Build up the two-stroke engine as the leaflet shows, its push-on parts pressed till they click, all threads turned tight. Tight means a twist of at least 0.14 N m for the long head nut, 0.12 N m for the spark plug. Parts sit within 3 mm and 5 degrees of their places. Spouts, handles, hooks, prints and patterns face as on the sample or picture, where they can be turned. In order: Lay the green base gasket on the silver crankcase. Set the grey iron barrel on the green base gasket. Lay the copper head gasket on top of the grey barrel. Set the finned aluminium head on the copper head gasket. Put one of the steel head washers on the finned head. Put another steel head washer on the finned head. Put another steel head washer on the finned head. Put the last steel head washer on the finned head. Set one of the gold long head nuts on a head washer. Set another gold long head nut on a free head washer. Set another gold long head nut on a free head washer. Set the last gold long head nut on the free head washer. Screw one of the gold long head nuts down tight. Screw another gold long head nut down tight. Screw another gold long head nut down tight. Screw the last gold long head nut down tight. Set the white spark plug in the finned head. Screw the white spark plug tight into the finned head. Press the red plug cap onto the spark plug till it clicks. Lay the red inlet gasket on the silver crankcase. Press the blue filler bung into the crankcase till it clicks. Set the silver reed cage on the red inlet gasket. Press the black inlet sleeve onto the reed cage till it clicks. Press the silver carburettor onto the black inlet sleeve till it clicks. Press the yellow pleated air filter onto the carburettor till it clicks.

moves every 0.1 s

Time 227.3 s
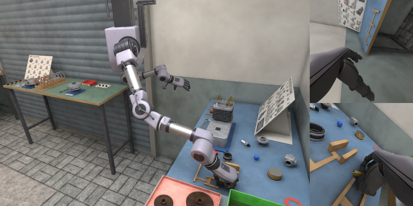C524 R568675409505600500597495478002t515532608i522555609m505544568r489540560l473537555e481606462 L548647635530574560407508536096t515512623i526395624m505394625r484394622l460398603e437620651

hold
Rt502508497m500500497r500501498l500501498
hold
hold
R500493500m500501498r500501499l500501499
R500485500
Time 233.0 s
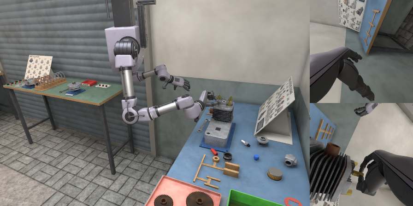C524 R587622520599503512490471595002t515533608i522555610m505545563r488543555l472540551e461626492 L548647635530574560407508536096t515512623i526395624m505394625r484394622l460398603e437620651

R500505499
R500504500
R500502500
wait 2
Rt501503499i500496498
R500500500t501500500i500499500
Rt500499500i500501500
Rt500499500
Rt500499500i500501500
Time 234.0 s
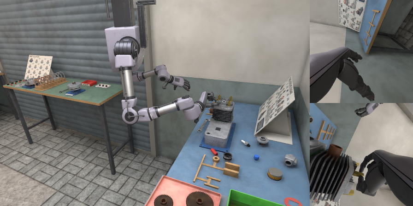C524 R587623520599503512490471595004t515532608i522557610m505545563r488543555l472540551e461626492 L548647635530574560407508536096t515512623i526395624m505394625r484394622l460398603e437620651

Rt500498500i500502500
Rt500494500i500506500m500500501r500500501
Ri501508500m500499505r500498505l500499504
Rt500498500i500505500m500499506r500499505l501497505
Rt500501500m500500506r500499505l501498506
Rt501502500m500500506r500499505l500499505
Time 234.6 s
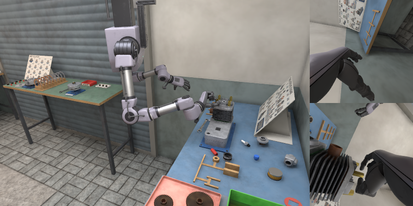C524 R587623520599503512490471595011t515527608i522564610m505544568r488542560l473538556e461626492 L548647635530574560407508536096t515512623i526395624m505394625r484394622l460398603e437620651

Rm500500505r500499505
Rm500500504r500499504l500500502
R500498500
R500489500
R500479500
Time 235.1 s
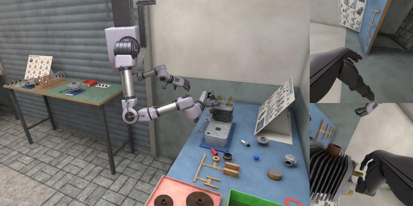C524 R587621520599503512490471595010t516529608i522564610m505544574r489540566l473538559e461626492 L548647635530574560407508536096t515512623i526395624m505394625r484394622l460398603e437620651

R500483500
hold
R500499500
hold
hold
Rt500498503i500504504m500500503
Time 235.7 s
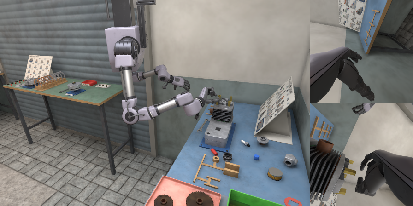C524 R587617520599503512490471595011t516528608i522564610m505544574r489540566l473538559e461626492 L548647635530574560407508536096t515512623i526395624m505394625r484394622l460398603e437620651

Rt499489512i501516514m500504521
Rt499473516i502531516m500522541
Rt500466512i503535509m500547546
Rt500471503i502522501m500550529
Ri501511498m500542510
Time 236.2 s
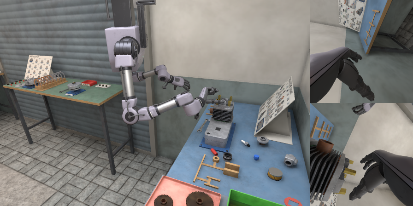C524 R587617520599503512490471595090t515492624i526603625m505591626r489540566l473538559e461626492 L548647635530574560407508536096t515512623i526395624m505394625r484394622l460398603e437620651

Rm500522500
hold
hold
hold
R499497496500499504500t500505501i500498500m500498500
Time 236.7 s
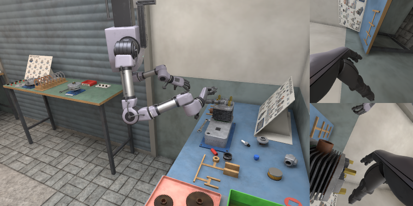C524 R587617520599504512490471595096t515488623i526605625m505606625r489540566l473538559e461626492 L548647635530574560407508536096t515512623i526395624m505394625r484394622l460398603e437620651

R499493492500498508500t500509501i499495501m500494500
R499490489499497510500t500511501i499492500m500491500
R499488488499497512500t500511500i499493499m500490500
R499487486499496515500t500511500i500495498m500490500
R499486485500496516500t500511500i499494499m500489500
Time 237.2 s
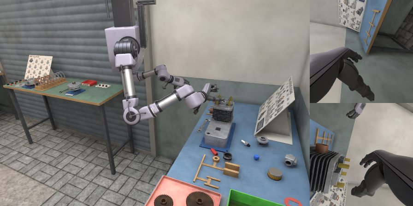C524 R586612514596524517490470595075t515503624i525593625m505594625r489540566l473538559e464622483 L548647636530574560407508536096t515512623i526395624m505394625r484394622l460398603e437620651

R499485484500496517500t500511500i499492500m500489500
R499485485499495517500t500511500i499490500m500489500
R499485484499495517500t500511500i499489500m500489500
R500486484500496516500t500510500i499489500m500489500
R500487486500496515500t500509500i499489500m500489500
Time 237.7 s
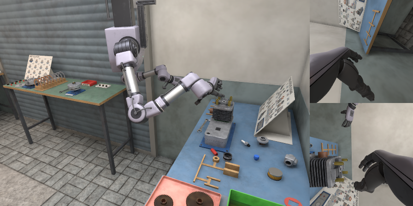C524 R585605506582552524492468595043t515520624i523578625m505576625r489540566l473538559e474613468 L548647635530574560407508536096t515512623i526395624m505394625r484394622l460398603e437620651

R500488487500496514500t500509500i499489500m500489500
R500488488499497513500t500504500i499489500m500495500
R500490490499498511500t500503500i500495500m500495500
R500495494500498506500m500499500
R500499498t500504499i500499499m500497499
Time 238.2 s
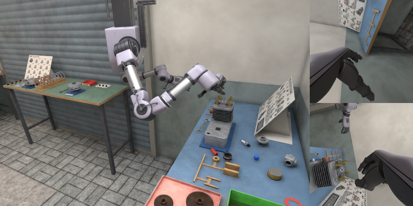C524 R585601500568568528494468594024t515528625i522566625m505566625r489540566l473538559e482606463 L548647635530574560407508536096t515512623i526395624m505394625r484394622l460398603e437620651

R499500500500500500500t500501500i500499500m500499500
Rt500501500
Rt501506499i500498500m500498500r500500499l500500499
Rt500501500i500499500m500499500r500499500l500500501 B498498506
Rt500503500i500499500m500499500l500500501 B493493516
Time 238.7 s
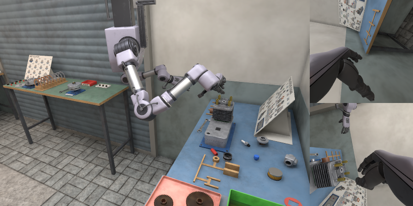C524 R585600501568568528493468594017t515532624i522564625m505564625r489540566l473537559e482606463 L547647636530574561407508535096t515512623i526395624m505394625r484394622l460398603e437620650

Rt500498500r500500501l500500501 B488488527
Rt500498500 B484483537
B481479547
R500500500 B477474557
B475471563
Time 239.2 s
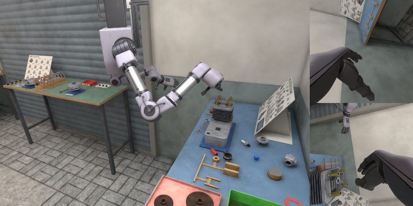C524 R584600514562568540477468592019t515530624i522564625m505564625r489540566l473538560e490606459 L524647640519574565402508519096t515512623i526395624m505394625r484394622l460398603e415620638

B472469569
B471467574
B469464578
B469463579
B469464579
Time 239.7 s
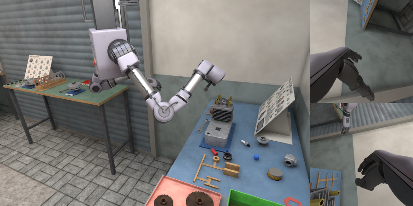C524 R579601535548568555452468581019t515530624i522564625m505564625r489540566l473538560e504606456 L485648639500574567401508490096t515512623i526395624m505394625r484394622l460398603e383620606

B470466575
B471468571
B474470566
B476473560
B479476553
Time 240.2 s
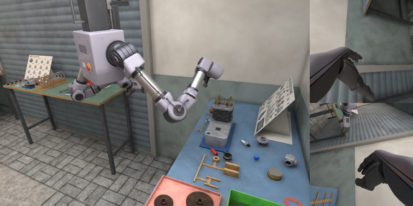C524 R570600552532568566433468567019t515530624i522564625m505564625r489540566l473538560e517606456 L453647628483574565406509466096t515512623i526395624m505394625r484394622l460398603e361620570

B482480544
B487485533
B491491522
B495496512
hold
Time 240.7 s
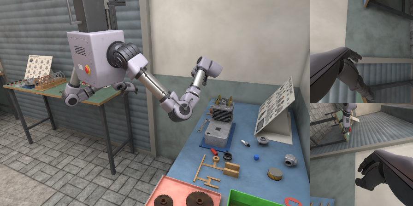C524 R565601557526568568427468560019t515530624i522564625m505564625r489540566l473538560e523606457 L441647622477574563410508457096t515512623i526395624m505394625r484394622l460398603e355620552

hold
hold
hold
hold
hold
R501500499
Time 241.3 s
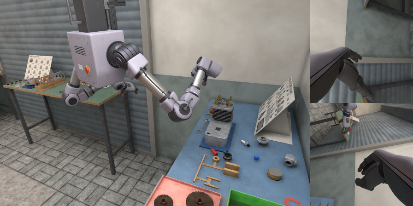C524 R565600557526568568427468560019t515530624i522564625m505564625r489540566l473538560e523606457 L442647623477574563410508457096t515512623i526395624m505394625r484394622l460398603e355620553

R504502493496502503500
R508504485492505506500
R511505480489507507500
R513506477487508508500
R514506475486508509500
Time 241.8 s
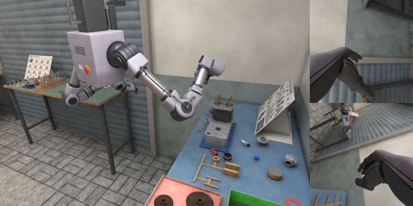C524 R570603549524580555436471571019t515530624i522564625m505564625r489540566l473538560e525602453 L441647623477574563410508457096t515512623i526395624m505394625r484394622l460398603e355620553

R515506475486508509500
R515506475486508509500
R514507475486509509500
R514508475486509509500
R515509475486508509500
